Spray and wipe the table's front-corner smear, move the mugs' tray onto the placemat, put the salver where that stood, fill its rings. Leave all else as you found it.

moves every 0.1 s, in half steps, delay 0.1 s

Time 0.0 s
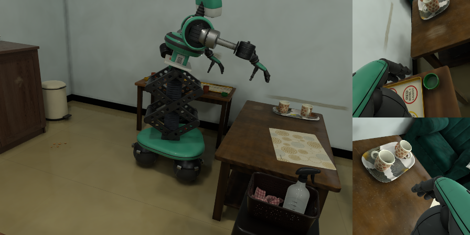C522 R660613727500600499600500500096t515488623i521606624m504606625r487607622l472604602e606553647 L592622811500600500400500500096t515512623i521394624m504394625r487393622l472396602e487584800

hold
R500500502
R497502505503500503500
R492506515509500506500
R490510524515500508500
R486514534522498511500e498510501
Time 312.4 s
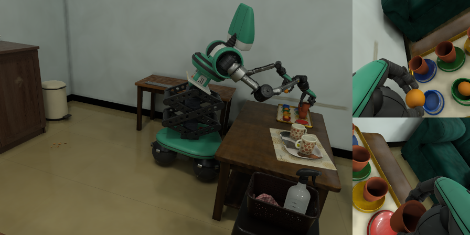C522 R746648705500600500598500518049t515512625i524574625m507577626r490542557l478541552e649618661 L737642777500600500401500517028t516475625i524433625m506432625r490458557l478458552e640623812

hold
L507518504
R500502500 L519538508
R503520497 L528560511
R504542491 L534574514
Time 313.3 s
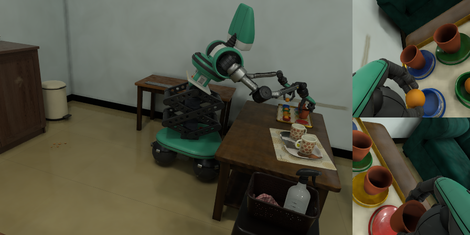C522 R747661703500600500598500518049t515512625i524574625m507577626r490542557l478541552e647622662 L745663780499600500401500517028t516475625i524433625m506432625r490458557l478458552e641624807

R498530500 L500530500
R498520501t500506500i500498500m500496499 L498520500t500493499i499504500m500503499
R498510501t500502500i500499500m500499500 L498510500t500498500i500501500m500501500
Rt500499500i500501500m500501500 Lt500501500i500499500m500499500
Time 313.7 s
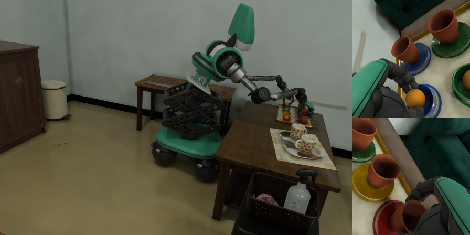C522 R747670703500600500598500518049t515512625i524575626m507577626r490542557l478541552e646623663 L746671781500600500401500517028t516475625i524432626m506432626r490458557l478458552e640625806

R496500499t500499500 Lt500501500
R496498499t500498500i500502500m500502500 L500496498t500499500i500501500m500501500
Rt500497500i500503500m500503500 L500490498t500499500i500500499m500500499r500500501
R498498500t500495500i500507500m500507500r500499501l500500501 L500484500t500505500i500494500m500494500r500500502l501502503
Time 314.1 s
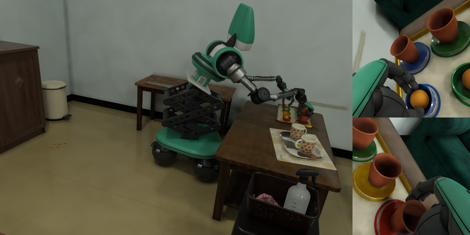C522 R746670703500600500598500518052t515510625i524576626m507579626r490542557l478541552e646624662 L746671781500600500401500517030t516477625i524432626m506431626r490458557l478458552e640626806

Rt500494500i500511500m500508500r500500502 L500488502t499505499m500494500r501503504l500501503
Rt500497500r500499506l501497503 Lr500502506
Rl501498505 L498498500r500500504l501502503
Rt500501500r500500504 Lr500499503l501502503
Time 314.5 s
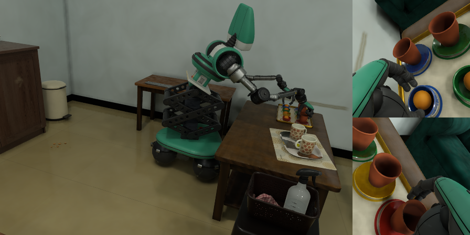C522 R746670703500600500598500518065t515505625i524585626m507586626r490542559l478541553e645624662 L746669781500600500401500517039t515480625i524426626m506426625r490460560l478460555e640625806

R500494500r500500502 L500496500r500500502l501501503
R500476500r500500502l500500502 L500476500r500500502
R500452500 L500452500
R500426500 L500426500r500500501l500500501
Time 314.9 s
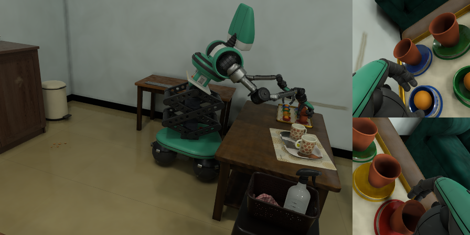C522 R746668703500600500598500518067t515506625i524588626m507587626r490541564l479539558e646624662 L746667780500600500401500517040t515481624i524426626m506426625r490460565l479461559e641625806

R498410500r500499501 L498410500
R491404496 L490406500
R479408493t500497500i500503500m500504500e509480478 L480410499t500502501i500497500m500497500
R458420486e496492464 L457420498t500508501i500492500m500492500
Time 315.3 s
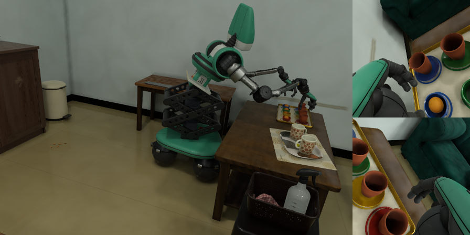C522 R746650702501600500598499518067t515506625i524588626m507587626r490540566l478539559e648620660 L745650781501600500401500517040t515481624i524426626m506426625r490460566l479461559e642621809

R439434480t500497500i500503500 L435434497t500502500i500498500m500498500
R425446476t500496500i500504500m500504500 L421448496t500505500i500495500m500495500e468512540
R422456476 L418456497t500501500i500499500m500499500
R431466478t500496500i500504500m500504500 L431466498t500507500i500493500m500493500
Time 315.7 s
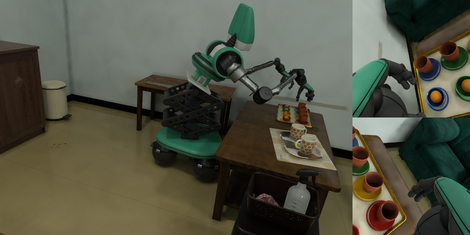C522 R734635699501600500598499518075t515502625i524592626m507592626r490540566l478539559e645620651 L732635780501600501401501517050t515485625i524421626m507421626r490460566l479461560e638622816

R449474482t500497500 L449476498t500511500i500489500m500489500
R474486490 L471488499t500514500i500486500m500486500
hold
L500500500
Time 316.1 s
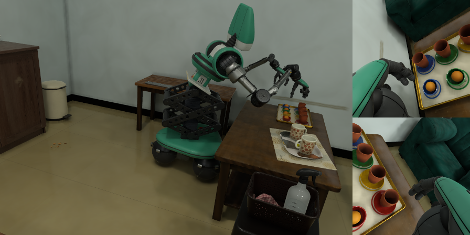C522 R722629695501600500598499517083t515498625i524596626m507596626r490540566l478539559e640622645 L721629780501600501401501517073t515497625i524409626m507409626r490460566l479461560e633624820

L500500500498500501500
hold
hold
hold
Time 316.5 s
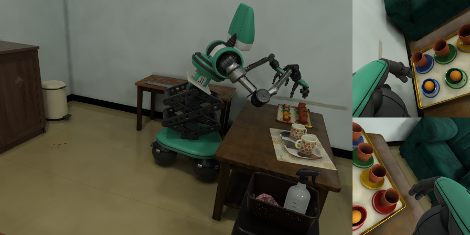C522 R723629695500600500598500518083t515498625i524596626m507596626r490540566l478539559e640622645 L721629780500600500401500517083t515502625i524404626m507404626r490460566l479461560e633624820

L500498500
hold
hold
hold
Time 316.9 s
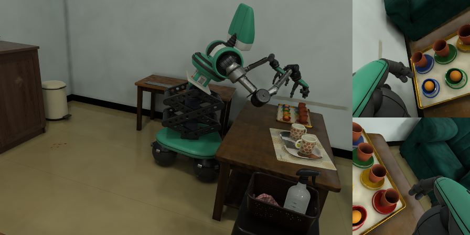C522 R723629695500600500598500518083t515498625i524596626m507596626r490540566l478539559e640622645 L721629780500600500401500517083t515502625i524404626m507404626r490460566l479461560e633624820

hold
hold
hold
hold
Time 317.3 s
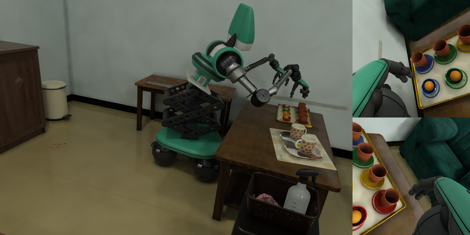C522 R723629695500600500598500518083t515498625i524596626m507596626r490540566l478539559e640622645 L721629780500600500401500517083t515502625i524404626m507404626r490460566l479461560e633624820

done
